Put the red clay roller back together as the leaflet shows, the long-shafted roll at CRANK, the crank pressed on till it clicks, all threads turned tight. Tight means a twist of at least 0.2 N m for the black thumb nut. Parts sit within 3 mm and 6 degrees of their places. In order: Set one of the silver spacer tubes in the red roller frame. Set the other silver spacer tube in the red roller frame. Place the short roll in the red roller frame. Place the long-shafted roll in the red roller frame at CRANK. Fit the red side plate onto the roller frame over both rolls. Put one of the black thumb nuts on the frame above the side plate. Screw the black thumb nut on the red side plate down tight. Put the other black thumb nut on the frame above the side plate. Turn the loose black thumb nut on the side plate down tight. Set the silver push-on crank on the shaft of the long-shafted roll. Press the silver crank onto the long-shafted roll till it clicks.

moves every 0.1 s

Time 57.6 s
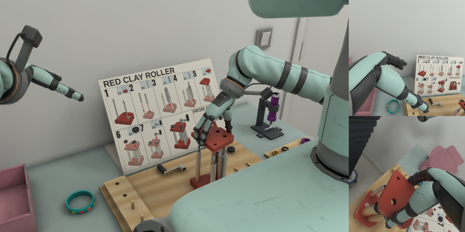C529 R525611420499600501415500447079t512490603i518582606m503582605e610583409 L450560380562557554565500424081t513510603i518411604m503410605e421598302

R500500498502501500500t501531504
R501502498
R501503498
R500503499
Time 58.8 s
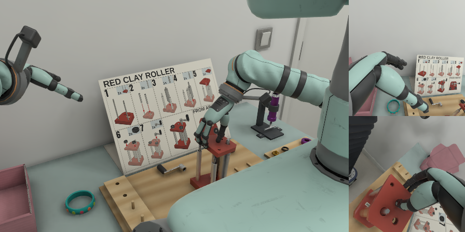C529 R524614419499600503415501447025t513527604i518564606m503565604e610585409 L450560379562557554565500424081t513510603i518411604m503410605e421598302

Rt502518492
Rt501510496i499482494m501486497
Ri500486495
Rt501504499i500486495m501490497
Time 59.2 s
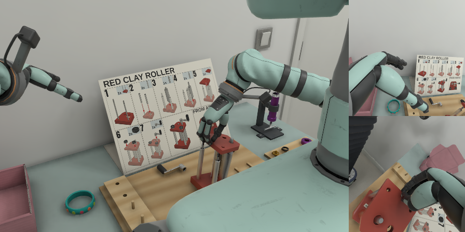C529 R524613419499600503415500447000t514541598i517551604m503551604e610585409 L450560379562557554565500424081t513510603i518411604m503410605e421598302

hold
Rt501506499i500485495m500489497
R503504500
R501505499t501507498i501484494m501489496
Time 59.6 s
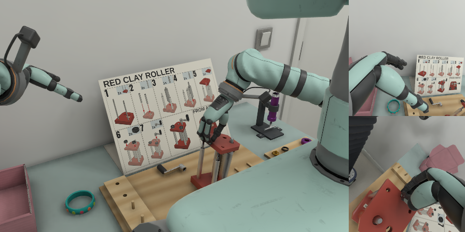C529 R524612419498600503415500447000t514541599i516550604m503550605e610585409 L450560379562557554565500424081t513510603i518411604m503410605e421598302

R500505498
R500505498
R500505498
R501505499
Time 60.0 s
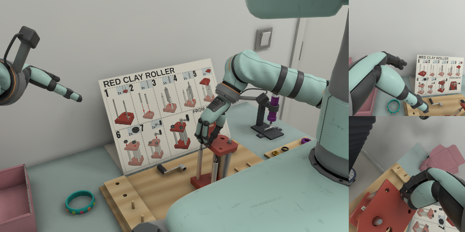C529 R522613417498600503415500447000t515542599i519548604m504549605e608585409 L449560379562557554565500424081t513510603i518411604m503410605e421598302

R502504499t500508496i498484493m500488495
R502504499t500505498i498487495m500491496
Rt498485506i498504501m499509502
Rt498457507i498531502m500530502
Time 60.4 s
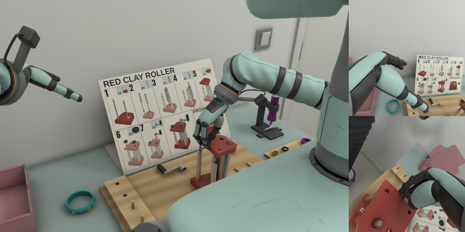C529 R521613417498600503415500447000t514543598i520548605m504548606e608585410 L450560379562557554565500424081t513510603i518411604m503410605e421598302

Rt498443503i500541499m500541499
Rt500444496i499539495m500537495
Rt501460489m500522495
Rt501485494
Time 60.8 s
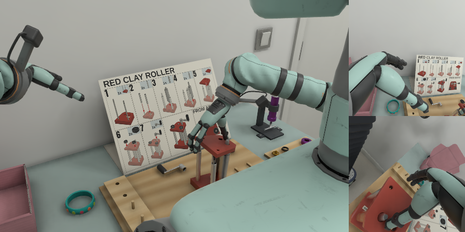C529 R522615418499600503415500447081t513483600i519591602m503591604e608586409 L450560380562557553565500424081t513510603i518411604m503410605e421598303

Rt500501500
hold
hold
Rt500503501
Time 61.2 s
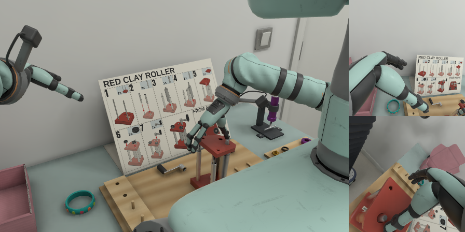C529 R522615417499600503415501447081t513484600i518594601m503594603e608586409 L450560379562557554565500424081t513510603i518411604m503410605e421598302

hold
hold
hold
hold
R500497499
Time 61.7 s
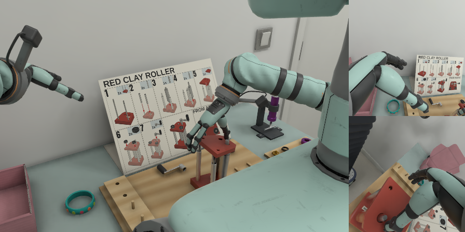C529 R522614417499600503415500447081t513485600i518594601m503594603e608586409 L450560379562557554565500424081t513510603i518411604m503410605e421598302

R500496499
R500496498
R500494498
R501490499
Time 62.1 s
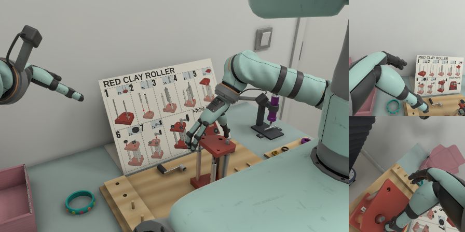C529 R521613417499600503415501447081t513485600i518594601m503594603e608585410 L450560380562557554565500424081t513510603i518411604m503410605e421598302

R502489500
R504491501500500501500
R507493503499500503500
R508496504498500504500
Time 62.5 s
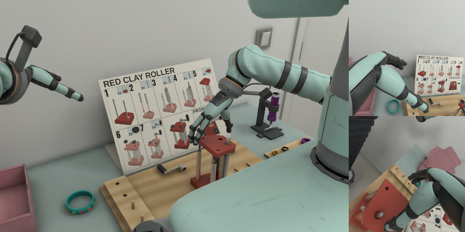C529 R523609419496600502415497447081t513485600i518594601m503594603e610583410 L450560379562557554565500424081t513510603i518411604m503410605e421598302

R508499504498500504500
R509499504498500504500
R509499503498500503500
R508499503498500503500
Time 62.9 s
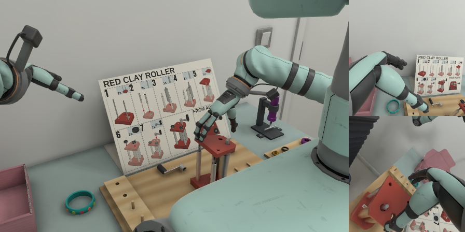C529 R527609421490600499415491448081t513485600i518594601m503594603e613584408 L450560380562557554565500424081t513510603i518411604m503410605e421598302

R508499503498500504500
R508499504498500504500
R507499503498500503500
hold
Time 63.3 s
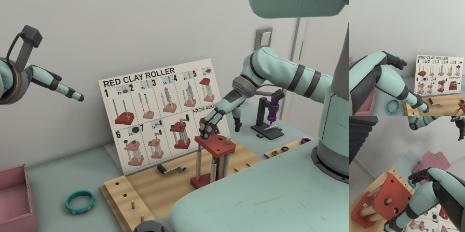C529 R530610422485599495416485448081t513485600i518594601m503594603e616586406 L450560380562557554565500424081t513510603i518411604m503410605e421598302

hold
hold
hold
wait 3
R498504498498500500500
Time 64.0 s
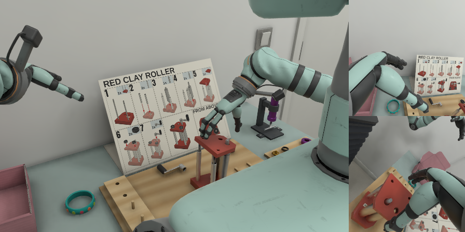C529 R529610422485599495416485448081t513485600i518594601m503594603e616586406 L450560380562557554565500424081t513510603i518411604m503410605e421598302

R496510497497500500500
R496512497497500500500
R497511497t500501501i500498501m500497501
R498510498t500503502i500496502m500495502
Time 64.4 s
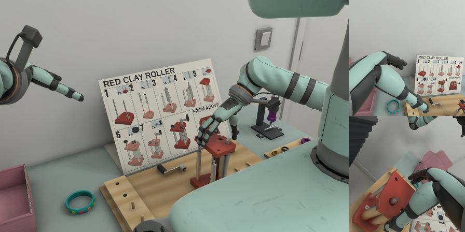C529 R528616421486599491416483449081t513485601i518593602m503593603e615589405 L450560380562557554565500424081t513510603i518411604m503410605e421598302

R499508498m500495502
R500504498500500500500t500504502i500497502m500496501
Rt500504502i500497502m500496501
R500499499t500504502i500496502m500494501
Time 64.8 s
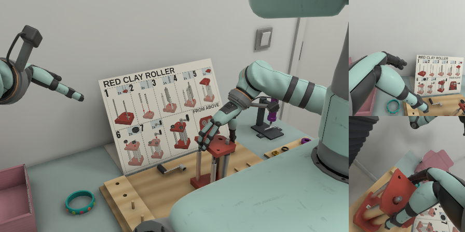C529 R528618421486599491416483449081t513489603i518590604m503587605e614591405 L450560379562557554565500424081t513510603i518411604m503410605e421598302

Rt500504501i500495501m500494500
Rt500499500i500499500m500495500
Rt500506502i500498501m500499500
Rt500518504i499492503m500496501
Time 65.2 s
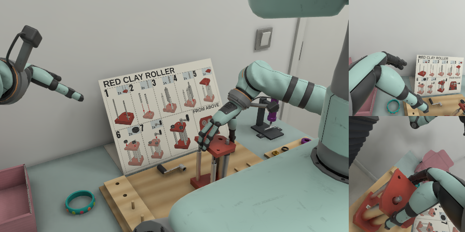C529 R527618421486599491416483449081t513489603i518587605m503585605e614591405 L450560379562557554565500424081t513510603i518411604m503410605e421598302

Rt500529504i499484504m500492501
Rt500530503i499482503m500490500
R499498498501500498500t500531503i499479503m500487500
R498498498502500496500
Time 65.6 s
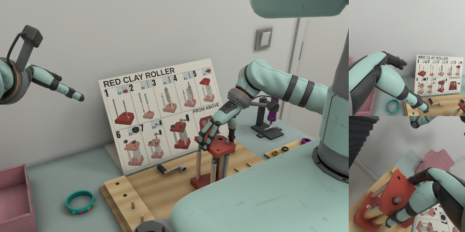C529 R527617421487599492416485448081t513491604i517586605m503584606e614590405 L450560379562557554565500424081t513510603i518411604m503410605e421598302

R498497498503500496500t501531503i500480503
R498497498503500496500
R498497498503500495500
R497497498503500495500
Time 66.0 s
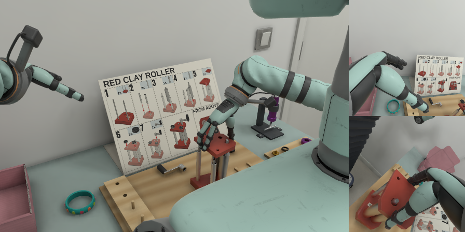C529 R527616421494600496415493448081t513489603i518584606m503582606e613587407 L450560380562557554565500424081t513510603i518411604m503410605e421598302

R497497497503500496500
R497497497503500496500
R497497497502500496500i499483503m500491500
R496497497502500497500
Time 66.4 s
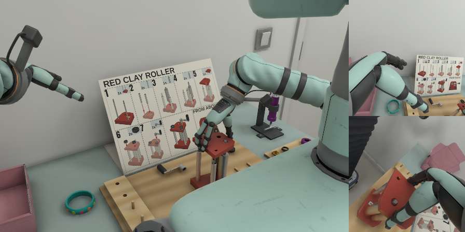C529 R526616420500600499415500448081t513490603i518584606m503582606e611585409 L450560380562557554565500424081t513510603i518411604m503410605e421598302

hold
hold
hold
hold
R500498499499500499500
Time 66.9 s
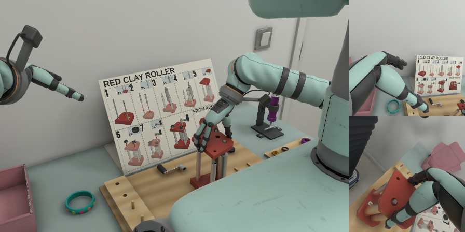C529 R525616420501600500415501448081t513490603i518584606m503583606e610585409 L450560380562557554565500424081t513510603i518411604m503410605e421598302

R500499498497501499500
R500501498
R500503499499500500500
R501503499
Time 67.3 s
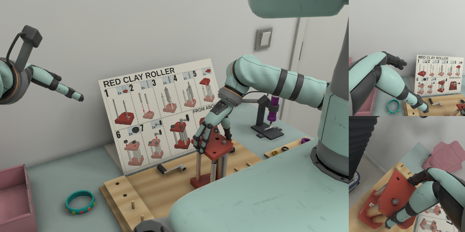C529 R525617420502600497414500448081t513490603i518584606m503583606e609585409 L450560380562557554565500424081t513510603i518411604m503410605e421598302

R501503499
R500503499
R500503499
R500503499
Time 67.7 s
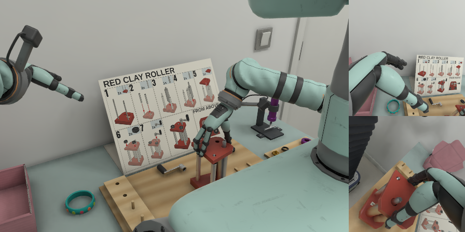C529 R525620420502600497414500448081t513490603i518584606m503583606e609587409 L450560380562557554565500424081t513510603i518411604m503410605e421598302

R500503498
R501503498
R501503499
R500501499
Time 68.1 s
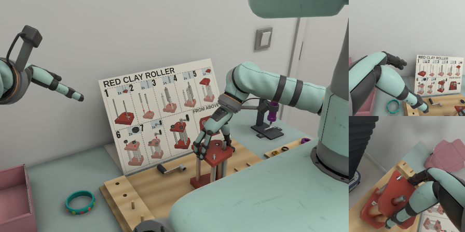C529 R525622420502600497414500448081t513490603i518584606m503583606e609588408 L450560380562557554565500424081t513510603i518411604m503410605e421598302

R500499499
hold
Rt501534503i500484502
hold
Lt500502499i500497498m500499499
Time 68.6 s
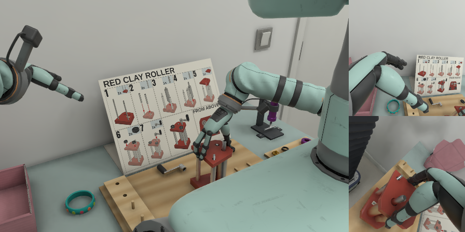C529 R525622420502600497414500448081t513490603i518585606m503583606e609588408 L450560380562557554565500424081t513510603i518411604m503410605e421598302

Lt500509496i500490495m500493497
Lt500515492i500486492m500489494
Lt499517488i500482487m500483488
Lt500512490i500488490m500488491
